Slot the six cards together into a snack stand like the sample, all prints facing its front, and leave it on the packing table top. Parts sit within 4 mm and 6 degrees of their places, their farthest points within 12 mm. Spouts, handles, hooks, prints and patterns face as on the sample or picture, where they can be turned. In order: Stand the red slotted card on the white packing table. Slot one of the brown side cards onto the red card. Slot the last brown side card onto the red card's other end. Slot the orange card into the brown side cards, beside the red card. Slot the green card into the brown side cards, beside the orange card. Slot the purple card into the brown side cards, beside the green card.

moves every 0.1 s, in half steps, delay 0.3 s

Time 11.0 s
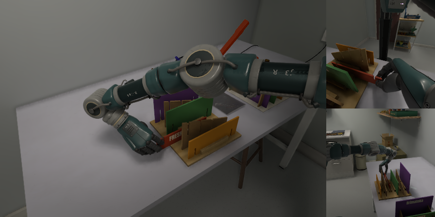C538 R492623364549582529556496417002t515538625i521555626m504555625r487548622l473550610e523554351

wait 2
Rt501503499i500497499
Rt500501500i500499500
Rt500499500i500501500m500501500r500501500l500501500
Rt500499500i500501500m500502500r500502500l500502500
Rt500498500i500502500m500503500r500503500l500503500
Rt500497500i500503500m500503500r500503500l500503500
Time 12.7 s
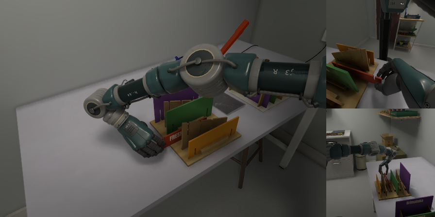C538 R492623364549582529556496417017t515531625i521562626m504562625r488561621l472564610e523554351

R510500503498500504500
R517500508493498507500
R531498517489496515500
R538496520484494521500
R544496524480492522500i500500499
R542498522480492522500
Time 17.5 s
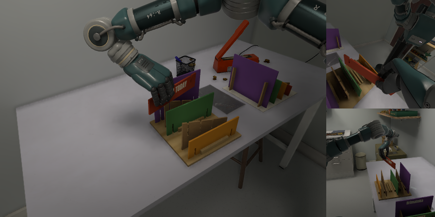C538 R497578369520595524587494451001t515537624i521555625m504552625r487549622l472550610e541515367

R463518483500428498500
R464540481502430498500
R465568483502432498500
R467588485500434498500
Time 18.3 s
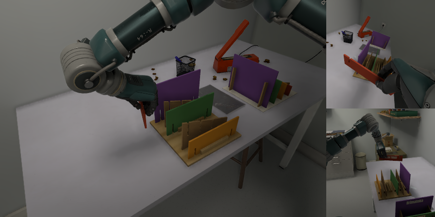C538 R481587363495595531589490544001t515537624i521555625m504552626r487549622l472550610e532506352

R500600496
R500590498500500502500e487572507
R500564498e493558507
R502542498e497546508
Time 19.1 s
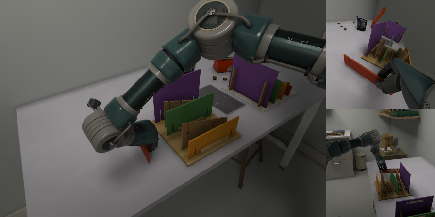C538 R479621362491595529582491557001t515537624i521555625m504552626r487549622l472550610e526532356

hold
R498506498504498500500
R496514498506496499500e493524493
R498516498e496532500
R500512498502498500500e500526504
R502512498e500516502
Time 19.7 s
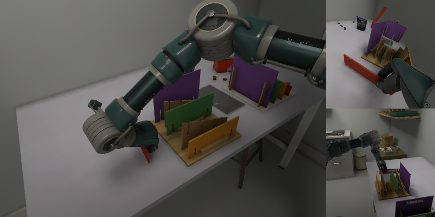C538 R479621362490595530582490557001t515537624i521555625m504552626r487549622l472550610e526533356

R502516496
R502514498t499508498m500498499
R500508498
R500506498
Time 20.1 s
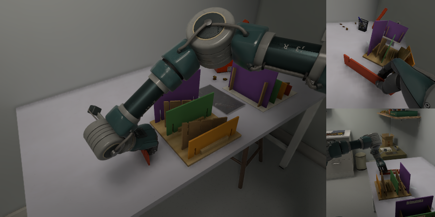C538 R478625362490594532580489558001t515537624i521555625m504552626r487549622l472550610e525538356

hold
hold
hold
hold
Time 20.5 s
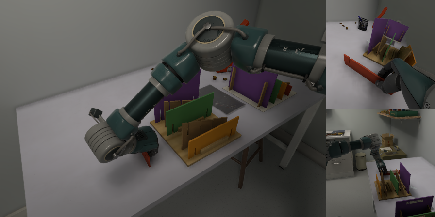C538 R478626362490594532581489558001t515538624i521555625m504552626r487549622l472550610e525539356

R502502498
R502500498t499505498
Rt500502500i500499500m500499500r500499500
Rt500499500i500501500m500501500r500501500l500501500
Rt500499500i500502500m500502500r500502500l500502500
Rt500498500i500502500m500502500r500503500l500503500
Rt500498500i500503500m500503500r500503500l500503500
Rt500494500i500505500m500507500r500507500l500507500
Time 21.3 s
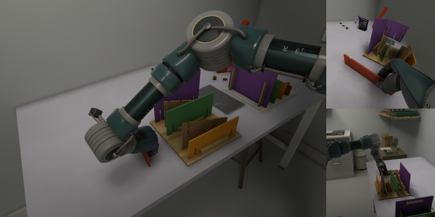C538 R478626362490594532580489558002t515537625i521555626m504552626r487549622l472551610e525539356

Rt500496500i500505500m500508500r500511500l500511500
Rr500508500l500509500
Rr500506500l500507500
hold
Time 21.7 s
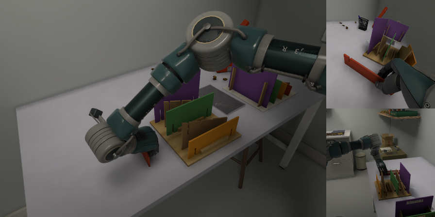C538 R478626362490594532580489558007t515535624i521558626m504555626r487552622l472554610e525539356

hold
hold
R500484498
R502466498
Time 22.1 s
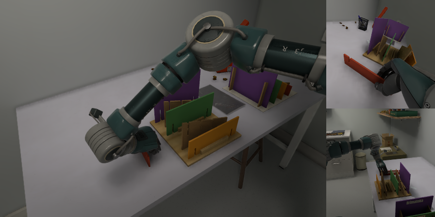C538 R478626362490594532580489558016t515531624i521562626m504562626r487563622l472565610e525539356

R506436499500498500500
R516414501498492500500
R533398511496478500500
R556396521492464497500
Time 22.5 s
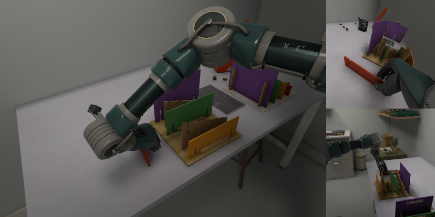C538 R478624362490594532580489558016t515531624i521562626m504562626r487563622l472565610e526537357

R580410529490450495500
R595434537489440493500
R603464538487434491500
R603486538487430491500e673510580
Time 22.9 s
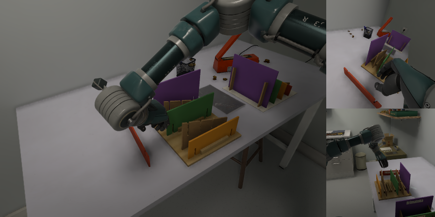C538 R486602365485596526568491573016t515531624i521562626m504562626r487563622l472565610e536522365

R603498536489430489500e690556576
R603500538491432487500e705590559
R603500538493432485500e712602530
R603502536493432485500e717612498
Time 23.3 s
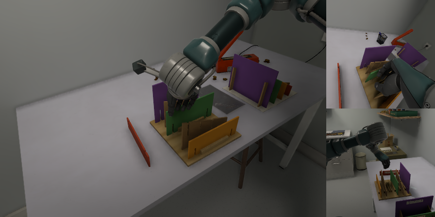C538 R507596373482598509527497596016t515531624i521562626m504562626r487563622l472565610e567514381

R603510536495432486500
R603522538497432484500
R591544533499436486500
R580560528501446488500
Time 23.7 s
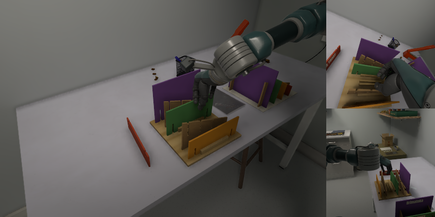C538 R525596379489599497485501599016t515531624i521562626m504562626r487563622l472565610e609533388

R558558519501460490500
R537540511501474494500
R516520505
hold
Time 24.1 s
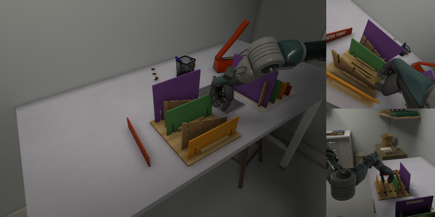C538 R546605386501600494442506581016t515531624i521562626m504562626r487563622l472565610e641551375

hold
hold
hold
hold
R500526498
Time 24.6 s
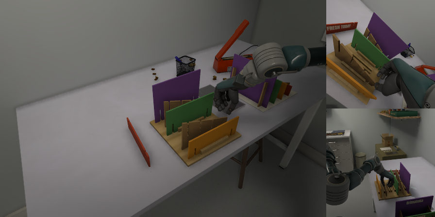C538 R549609388503600494436507577016t515531624i521562626m504562626r487563622l472565610e647553370

R498552498502498498500e493484509
R500554498e491478511
R498536498e493484509
R498522498e493488507
R498516498e495492506
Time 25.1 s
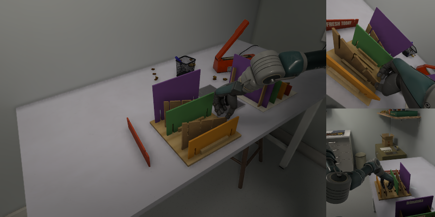C538 R549616388504600494435507576016t515531624i521562626m504562626r487563622l472565610e646552371

R498508498e498492504
hold
hold
Rt500503500i500496500m500496500r500497500l501496500
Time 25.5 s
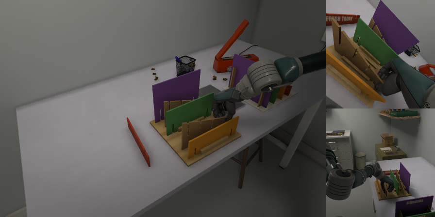C538 R548620388504600495435507576016t515531624i521562626m504562626r487563622l472565610e643549373

Rt500506500i500494500m500494500r500495500l501494500
Ri500494500r500495500l500494500
Rt500505500i500494500m500494500r500495500l500494500
Rt500505500i500494500m500494500r500495500l500494500
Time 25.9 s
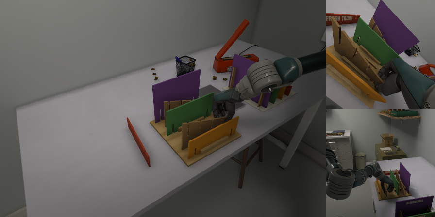C538 R548620388504600495435507576013t515532625i521561626m504561626r487562622l472563610e643548373

Rt499503500m500494500r500495500l500494500
Rt500505498i500496498m500500499r500493500l500494499
Rt501510496i499495497m500500498
Rt501515494i499494496m500499497
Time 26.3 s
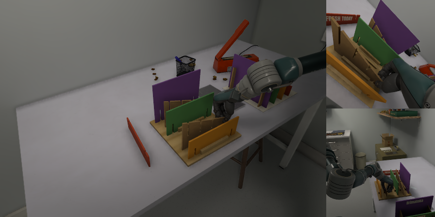C538 R548620388504600495435507576002t515537625i521555627m504553626r487555622l472556610e643548373

Rt501513495i499493497
Ri500491497m500496499r500499500
Rt501510497i500490497
hold
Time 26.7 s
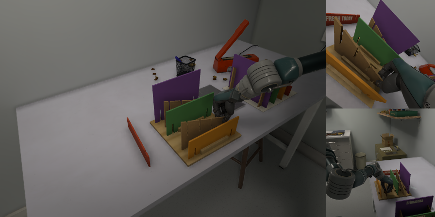C538 R548620388504600495435507576000t516540624i521556626m504554625r487549622l472551609e643548373

R500498498
R500488498
R500472498t500512496m500498499
R496450496
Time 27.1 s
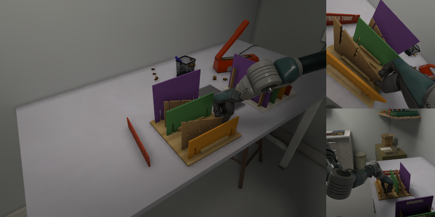C538 R548620388504600495435507576000t516539624i522555626m504553625r487548622l472551609e643548373

R489434491
R472436481500500502500
R450450473m501496498
R427472463502502502500
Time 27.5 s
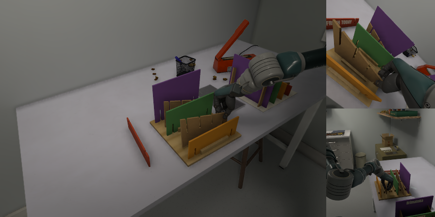C538 R548615388504600495436507576000t516539624i522555626m504553625r487548622l472551609e644548373

R412488456504504502500
R404498449506504503500
R401498447506502503500e365464546
R401498447506502503500e360462535
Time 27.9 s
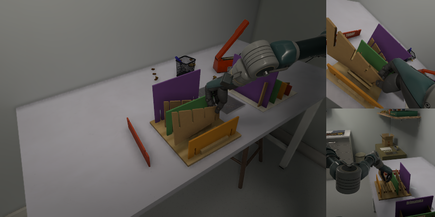C538 R539605383503600495436506577000t515539624i522554626m504554626r487548622l472551609e636546378

R401498447504504502500e361466523
R403498447504504504500e361474507
R403498447504504504500
R403498447506502505500
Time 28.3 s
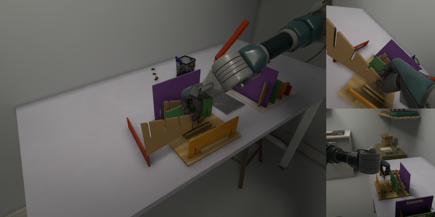C538 R517605372501600499438502578000t515539624i522554626m504554626r487548622l472551609e609538388

R404500449504502502500t502512496
R414498454504502502500
R429498461504502502500
R452502471504502502500
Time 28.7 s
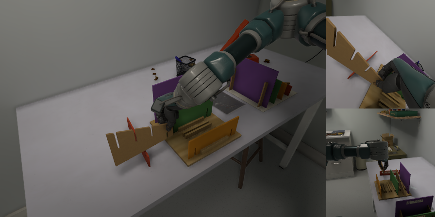C538 R497605362499600502440498580000t515539624i522554626m504554626r487548622l472551609e580534389

R472504481
R487504491
hold
hold
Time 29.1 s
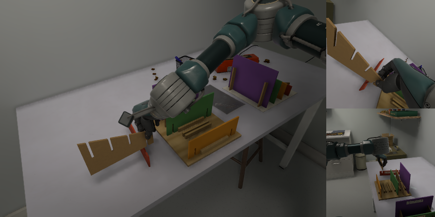C538 R484605356499600504441496581000t515539624i522554626m504554626r487548622l472551609e562534384

hold
hold
R500502498500508502500
R500506496502516502500
R500510496502520502500
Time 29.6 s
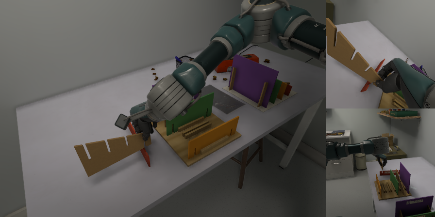C538 R482606355498600504441496581000t515539624i522554626m504554626r487548622l472551609e560534383

R501514494502518502500
R502514496502512502500
R502512496
hold
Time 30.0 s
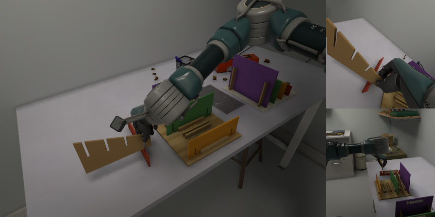C538 R482608355497600505450494586000t515539624i522554626m504554626r487548622l472551609e557535382

hold
hold
hold
hold
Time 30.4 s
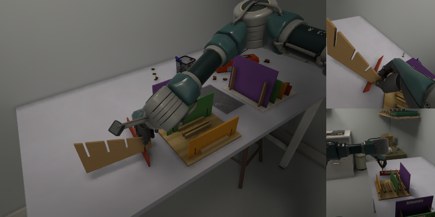C538 R482610355497600506453493588000t515539624i522554626m504554626r487548622l472551609e556537381

Rt503512496
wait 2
R502500498
hold
R502504498
R502506496
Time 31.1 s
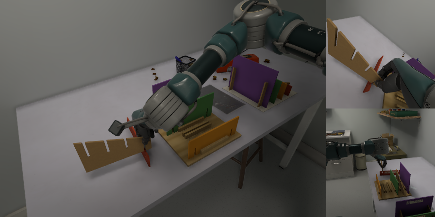C538 R482610355497600506453493588000t516539624i522554626m505554625r487548622l472551609e556537381

R502508496e496496498
R500510496e496500498
R500520498
R502530498
R502530498
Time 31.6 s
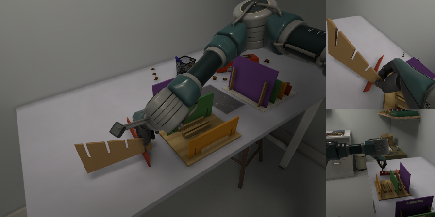C538 R482611355497600506453493588000t516539624i522554626m505554625r487548622l472551609e555537381

R500526498500500498500
R496518496501500494500
R495512493503500490500
R493508493505500488500
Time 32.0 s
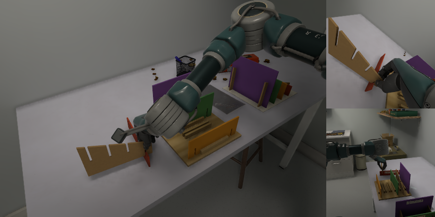C538 R482615355497600506453493588000t516539624i522554626m505554625r487548622l472551609e555539381

R493508493505500488500
R496504496505500492500
R500502496
hold
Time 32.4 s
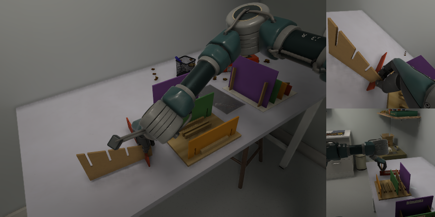C538 R482619354502600507453495588000t516539624i522554626m505554625r487548622l472551609e551540379

hold
hold
Rt501506498i499495498m500498499
Rt500499500i500499500m500499500
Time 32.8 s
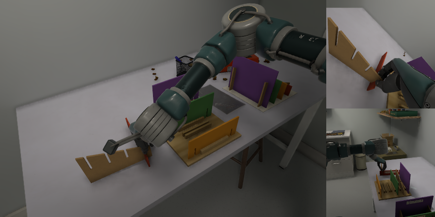C538 R481619354506599509452495588000t516539624i522554626m505554625r487548622l472551609e549540377

Ri500501500m500501500r500501500l500501500
Rt500498500i500502500m500502500r500502500l500502500
Rt500498500i500502500m500503500r500503500l500503500
Rt500497500i500503500m500503500r500504500l500504500
Rt500494500i500505500m500505500r500508500l500508500
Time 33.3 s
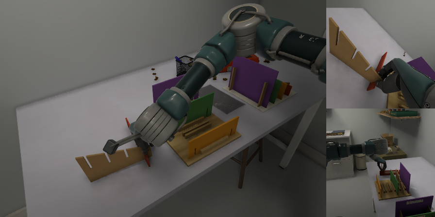C538 R481619354506599509452495588003t516537624i522556626m504555626r487549622l472551609e549540377

Rt499493500r500510500l499508500
Ri499502500l500507500
Rt499495501
R500498498t499496501
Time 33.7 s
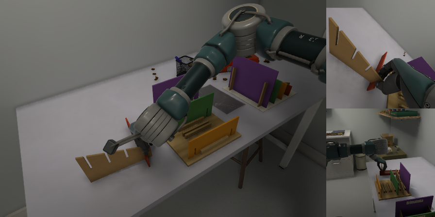C538 R481619354506599509452495588010t516535624i522560626m504559625r487555622l472558609e549540377

R498494498
R494486497
R488472497500500500500t500501500
R484462497t500506500i500493500m500495500r500495500l500496500
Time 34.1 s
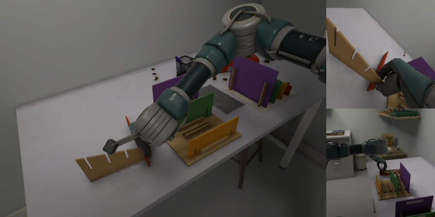C538 R481619354506599509452495588015t515531624i521561626m504561626r487561622l472563609e549540377

R484462495500500498500
R490472495t500506500i500492499m500494500r500495500l501496500
R496486496t500506500i500494499m500494500r500494500l501496500
R500502498t500505500m500494500r500494500l500496500
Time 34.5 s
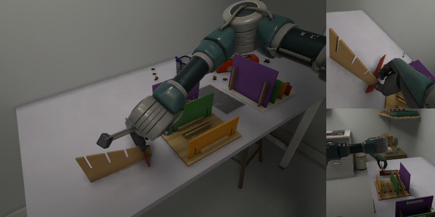C538 R478614354506599509452495588011t515532625i521558626m504559626r487559622l472561609e548538377

R504518500t500505500l500496500
R508526501m500499500l500496500
R508526503t501506498i500496499m500498499
R508524501t501510496i500494498m500497498
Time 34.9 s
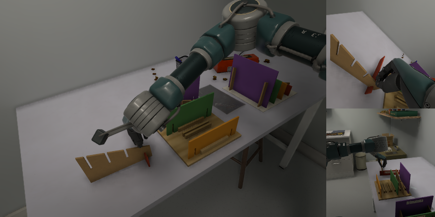C538 R478611354507599509452495588000t515538625i521551626m504552626r487553622l473556609e548536376

R506520501t501511496i499492497m500496498r500496500l500496500
R504514500t501507498i499494498m500498499
hold
hold
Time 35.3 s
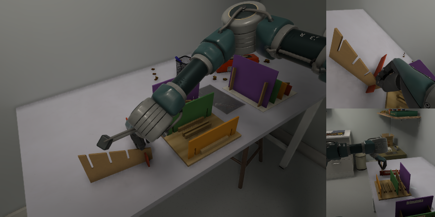C538 R479617354507599509452495588000t515542624i521551626m504550625r487550622l472552609e548538377

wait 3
R502496498
R502486498
R506466501500500502500
R510444505t501506498i500497499m500499500r500504500l500503500
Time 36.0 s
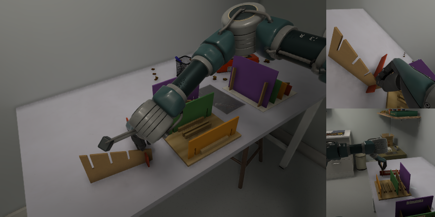C538 R479617355507599509452495588000t514541624i521550626m504549625r487547622l472549609e548539377

R519428514497500506500t501502499i500503501m500503500r500507500l499505501
R526422524495498508500t501495500i500507501m500508501r500512500l500509501
R538418540493498511500t501491500i500509499m500508500r501508500l500510500
R552420551491496513500t500490500i500510499m500510500r501508500l500508500
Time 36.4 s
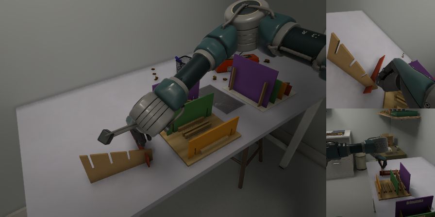C538 R480611355506599509452495588000t514541624i521550626m504549625r487547622l472550609e550536378

R561424562490496517500r500506500l500506500e633482538
R564430566490496517500i500505500l500505500
R564446566488496519500
R564464566488496519500
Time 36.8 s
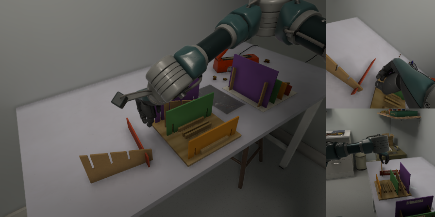C538 R487595363498600504451496587009t515534624i521557626m504558625r488558622l472560609e567530385

R566482568488496519500
R566492568490496517500
R564500568490496517500
R564500566488496519500
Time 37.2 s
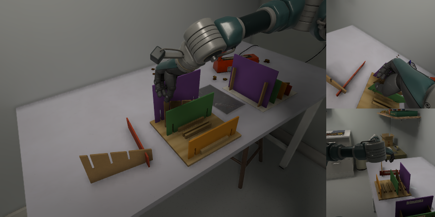C538 R499584376485599496449496586016t515531624i521562626m504562625r487563622l472565609e596532389

R564500568488496519500
R566500568488496519500
R566502568488496519500
R564502566488496519500e572536457
